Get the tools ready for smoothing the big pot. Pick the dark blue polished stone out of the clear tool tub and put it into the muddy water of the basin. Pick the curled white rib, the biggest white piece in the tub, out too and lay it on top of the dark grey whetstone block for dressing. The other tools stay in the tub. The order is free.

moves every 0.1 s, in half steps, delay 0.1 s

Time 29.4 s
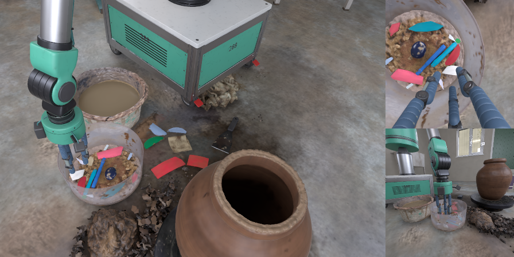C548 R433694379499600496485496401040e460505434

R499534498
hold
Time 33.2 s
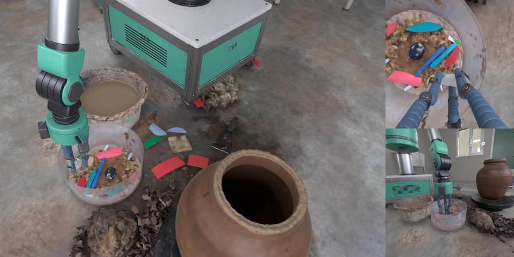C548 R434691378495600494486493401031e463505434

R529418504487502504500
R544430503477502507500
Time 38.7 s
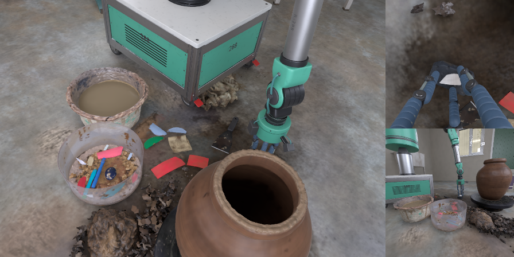C548 R582702399502600496462497407046e567505433

R491446495492500497500e503436474
R480422487483502493500e495412462
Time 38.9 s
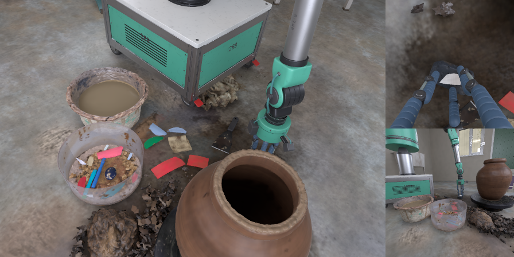C548 R582700399502600495462496407046e567503433

R466420485478504491500
R458422478470506488500
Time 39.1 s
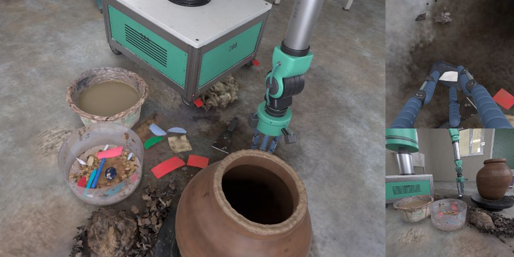C548 R580692398505599489462492408046e567494429

R453432476465506488503
R449442478463506489500
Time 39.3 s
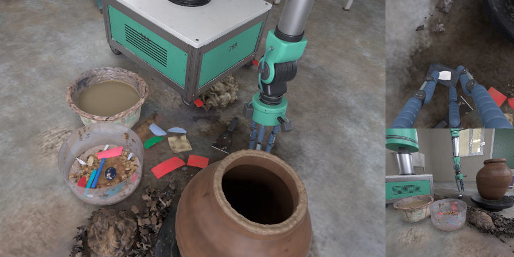C548 R576684395508597479459484410046e564485426

R450446476462506490500
R446450477462506492500
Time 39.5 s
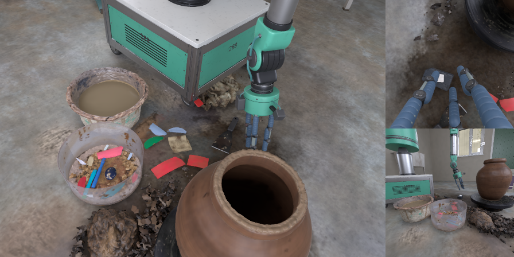C548 R571677393512593466456474414047e560481424

R444452476461506493500
R434452475459508493500
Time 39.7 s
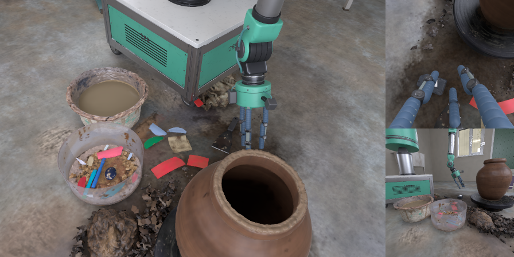C548 R566672390514588454454465419049e555479423

R420454477460510495504
R406458477462512496500
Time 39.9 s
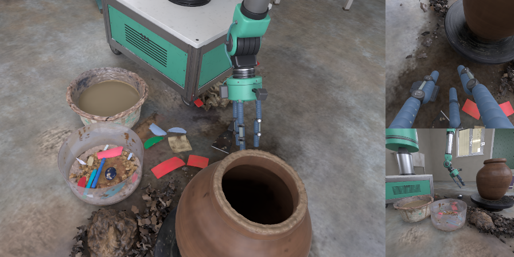C548 R561668388515582445452457424049e550480423

R396464480466514499500
R390474485474516502500
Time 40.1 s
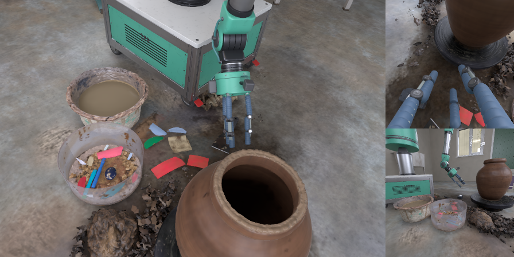C548 R550662385514571431447447434053e542482423

R387482489480516505504
R383490493488516508500
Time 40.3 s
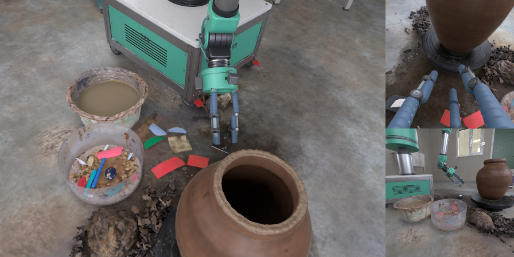C548 R538659383510564424444441442053e533484423

R384496495495516507500
R384500495499516507500
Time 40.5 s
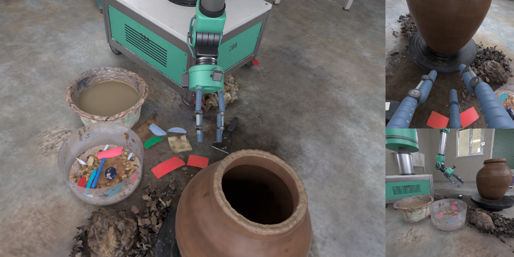C548 R526658382505561421442437448057e524486423

R386504498503516510503
R386506498507518510500
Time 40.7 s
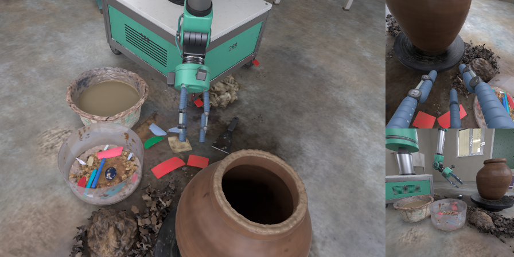C548 R514658382499561421441436451057e514486423

R386510498512518510500
R386512498516518510500
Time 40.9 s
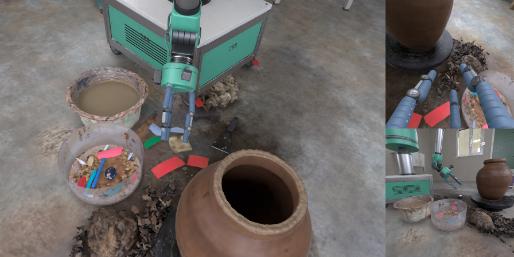C548 R502658382493562422441435453060e506485423

R388516499521518510504
R390524498525520510500
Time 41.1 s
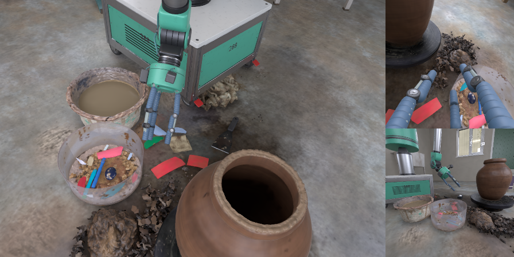C548 R490660381486566426440435454060e499484423

R395538500529520510500
R408558499532518511500
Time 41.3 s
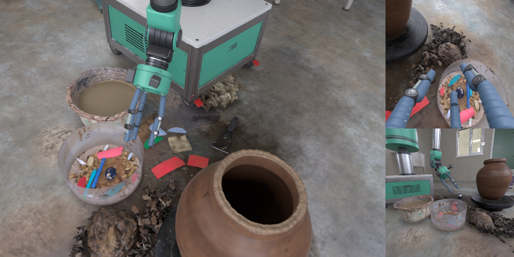C548 R478662381479571433439437452064e492482423

R425574497534518510500
R448590499531514509500
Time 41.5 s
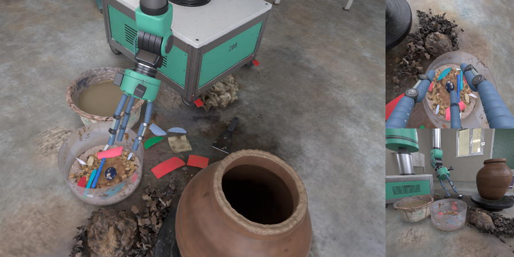C548 R468668381473577442438440450064e488483423

R467592496527512509500
R482584500522508509500
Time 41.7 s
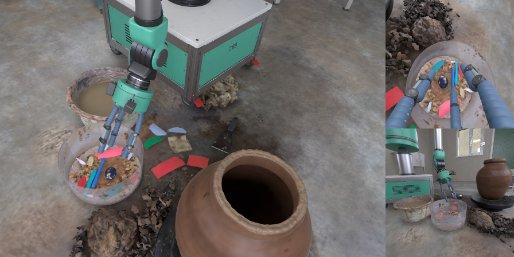C548 R462677380467582452437444446064e488489424

R491564495514506506500
R497536499508504503500
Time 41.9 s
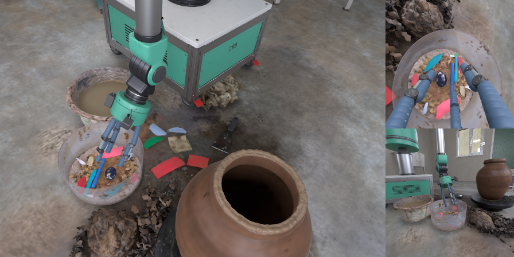C548 R459686380463584460437446444064e490497425

R500514500
hold
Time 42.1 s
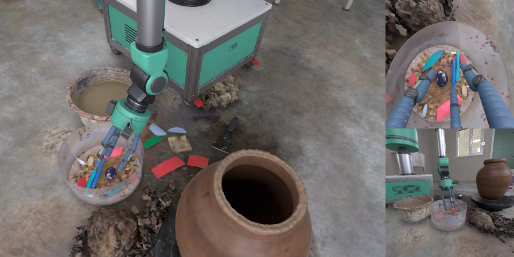C548 R459691380461585464437447443064e491501426

hold
R496516497499500503500
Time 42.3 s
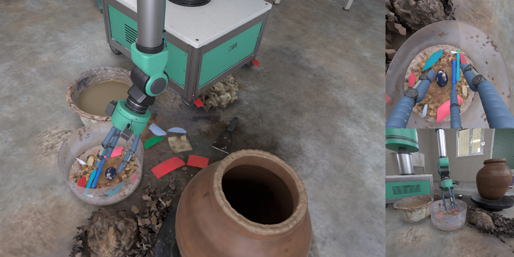C548 R459691380461585464437447443064e491502426

R490534494497500504497
R488546495497500504500
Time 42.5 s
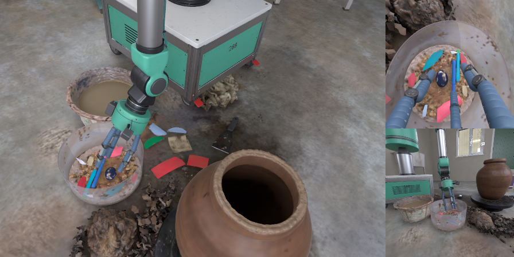C548 R458692380461585464437447443064e492503426

R488542493497500504500
R493534495
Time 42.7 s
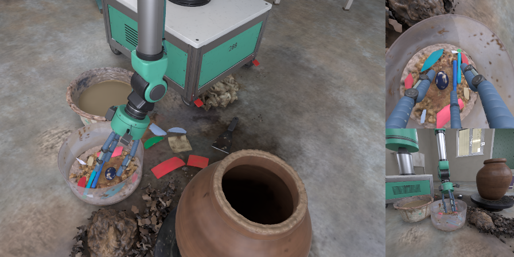C548 R457697379460584463438445444064e492509428

R495524498
R496514497498500501500
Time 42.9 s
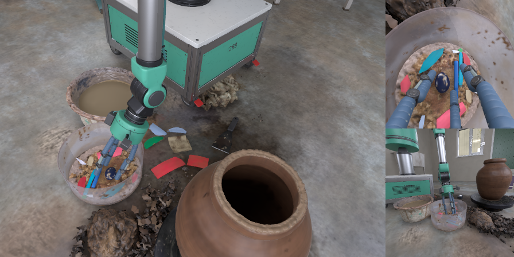C548 R456700379459583463438445444061e492514431

R496510497498500501489
R500508500
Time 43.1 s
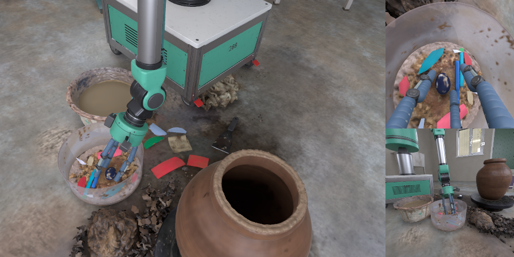C548 R456702378459583463438444444061e492516432

R501504502500500500485
hold
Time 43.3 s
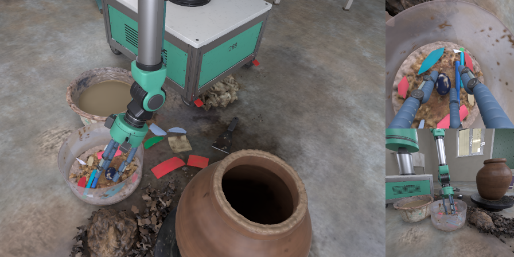C548 R456703378458583462439444444051e492517432

R502502504
hold
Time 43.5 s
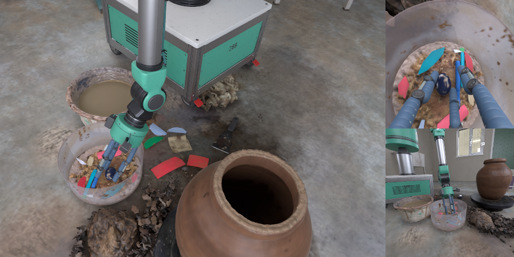C548 R456703378458583462439444444049e492517432

hold
hold
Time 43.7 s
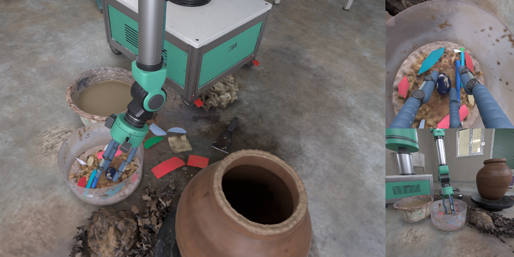C548 R456703378458583462439444445049e492517432

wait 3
R503478505496498497500
R506452508494498496500
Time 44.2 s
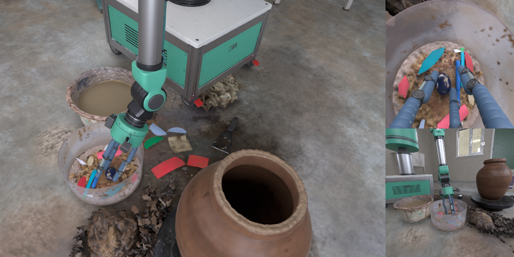C548 R456703378458583462439444445049e492517432

R506430508490496494500
R505426515490496494500
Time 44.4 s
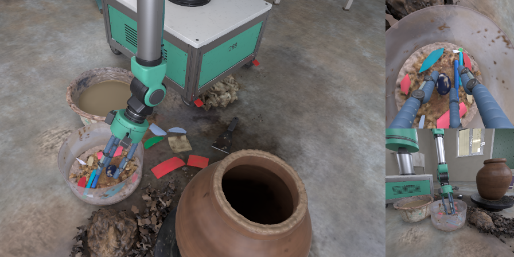C548 R457699379460582460438443445049e491512431

R503420521488496495500
R503418525487494495500
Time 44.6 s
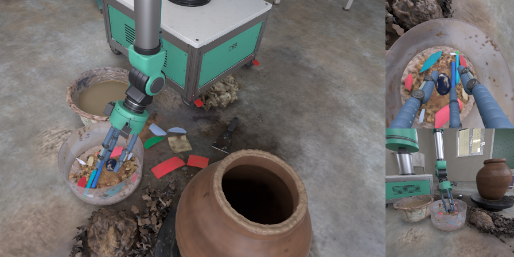C548 R457691381463582456438443446049e488504429

R499418534487494495500
R494420547486494498500
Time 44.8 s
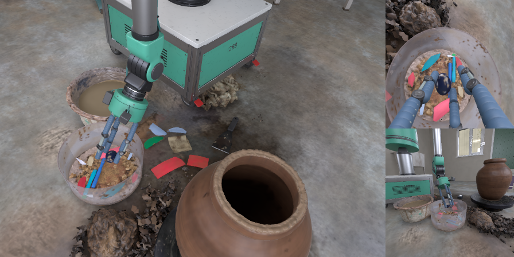C548 R458682383465580452438441448049e486496427

R488428562485492501500
R483440578487492504500
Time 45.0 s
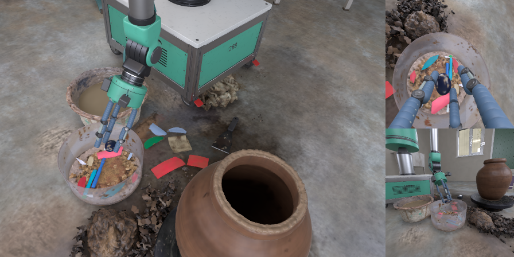C548 R457674388467578447438440449049e482488428

R474460588488492508500
R467478596490494512500
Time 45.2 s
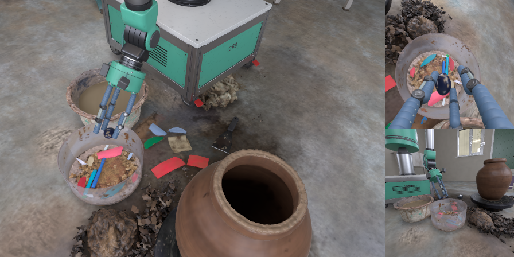C548 R455667396468575442440437450049e476484430

R466494604493496512500e436526543
R467500605499496512500e436530543
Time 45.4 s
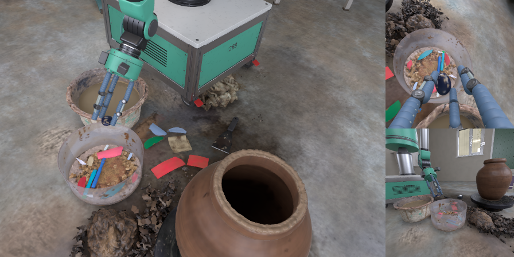C548 R452665405467572439444433451049e470485434

R467510605506498513500e437528544
R467514605510498511500
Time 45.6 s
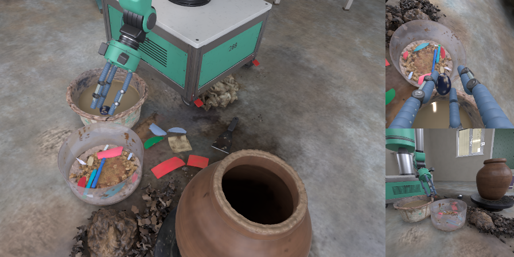C548 R449665416465570438447431451049e463488438

R472524605517498507500
R475526599520498504500
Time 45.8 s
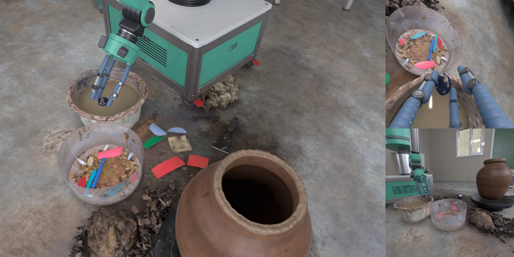C548 R445666427463571440451430448049e456490443

R480524581521500501500
R485520561518500500500
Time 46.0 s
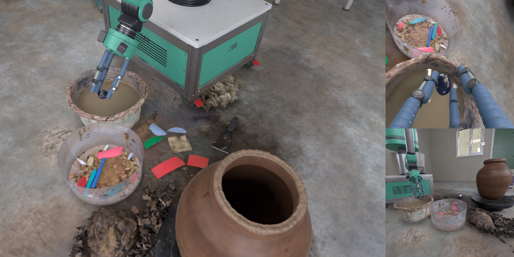C548 R443669438463574444452433443049e449492449

R492512533
R497504513506500499500
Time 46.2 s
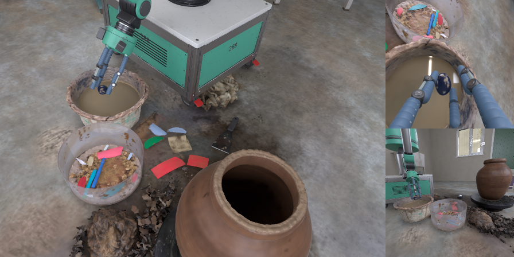C548 R441671444463578449453437439049e446492452

hold
hold
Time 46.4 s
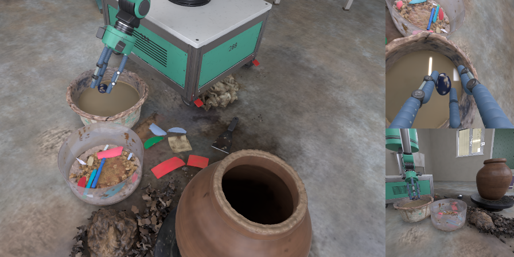C548 R441672446463579451452438437049e445492452

hold
hold
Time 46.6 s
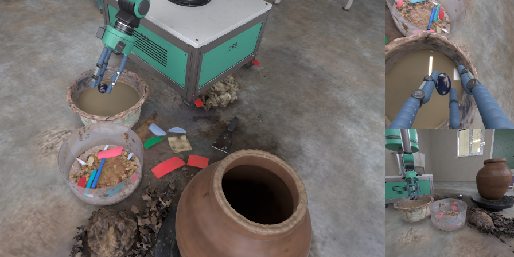C548 R441672446463579451452439437049e445491452

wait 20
R497524499502500499500
R496550497503500496500
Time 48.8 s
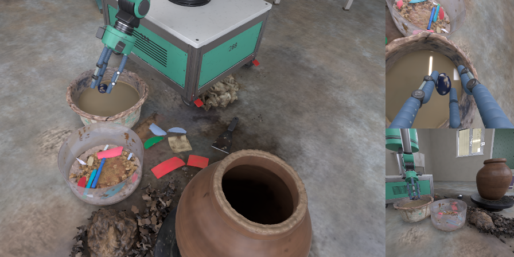C548 R441672446463579451452439437049e445491452

R495572498506500495500
R494578496506500495500
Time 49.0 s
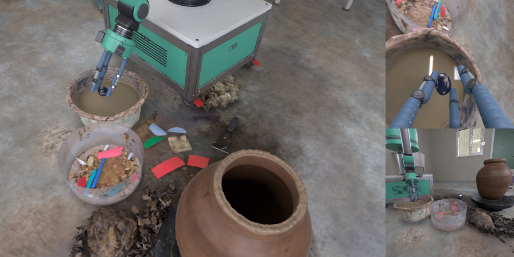C548 R440677446464580452452440436049e445495453

R496580495506500495500
R496572497505500497500
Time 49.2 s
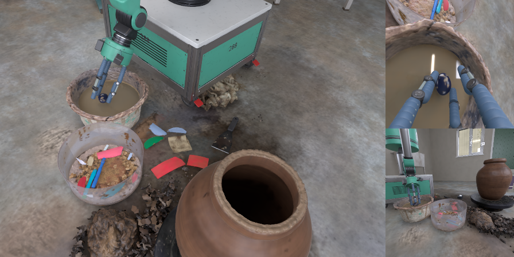C548 R439685445465582454451442435049e446501454

R497562499505500497500
R500554500
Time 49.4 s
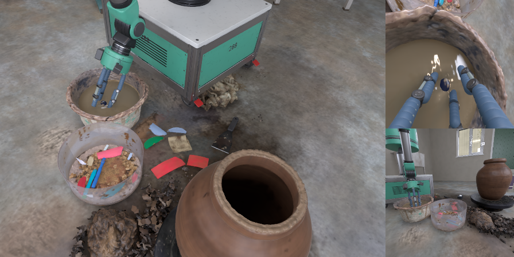C548 R439693445466583455450444434049e447507456

R500542500
R501530502
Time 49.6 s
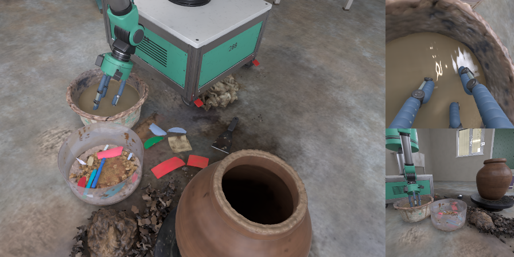C548 R439699444467584456450445433049e448512457

R500518500
R500512500
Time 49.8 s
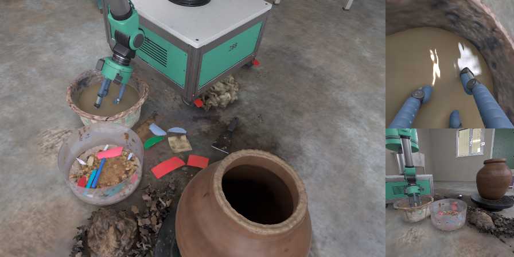C548 R439703445467584456450445433049e449515459

R499506498
hold
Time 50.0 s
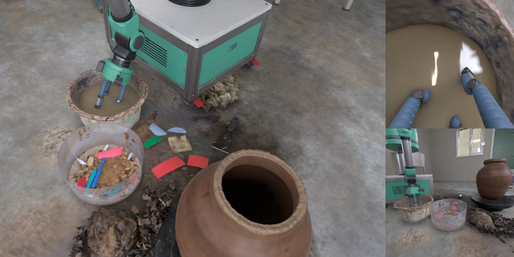C548 R439704445467584456450445433049e450517459

hold
hold
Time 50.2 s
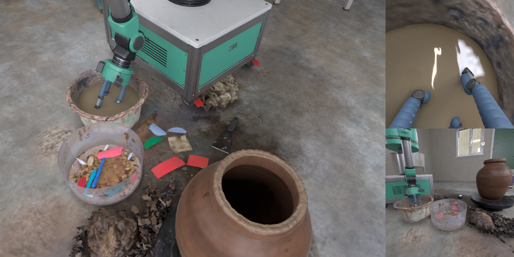C548 R439705445467584457450445433048e450517459

hold
R500500500500500500510
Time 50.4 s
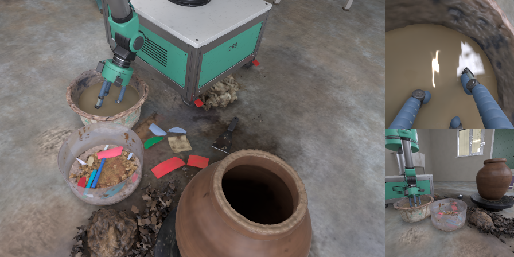C548 R439705445467584457450445433048e450517459

hold
hold
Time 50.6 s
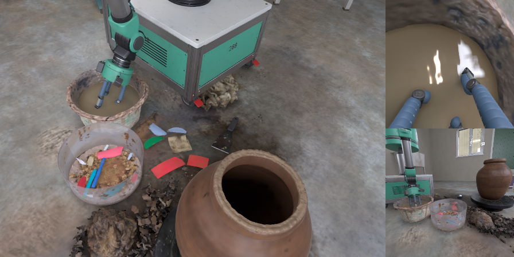C548 R439705445467584457450445433048e450517459

hold
hold
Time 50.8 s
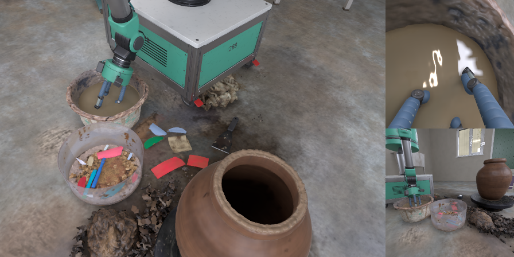C548 R439705445467584457450445433057e450517459

hold
R500490500
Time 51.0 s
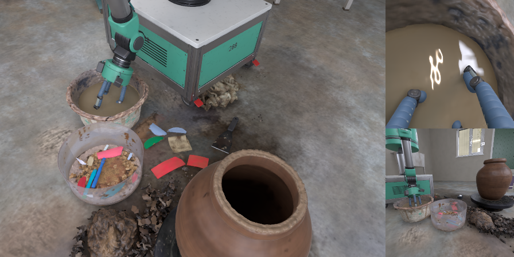C548 R439705445467584457450445433058e450517459

R500470500
R500450500498500501500
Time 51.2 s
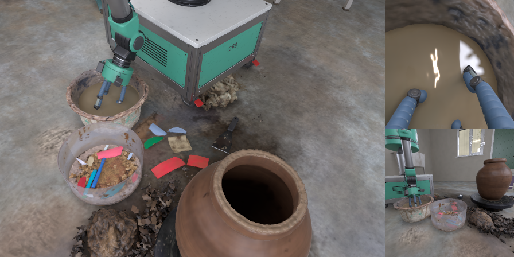C548 R439704445467584457450445433058e450516459

R500438500496500502500
R502434504495500503500
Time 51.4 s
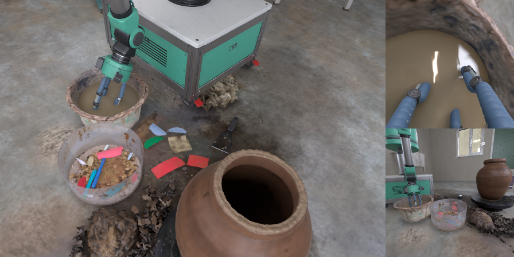C548 R439699444467583456450445433058e448512457

R501428502494500505500
R504424505492500506500
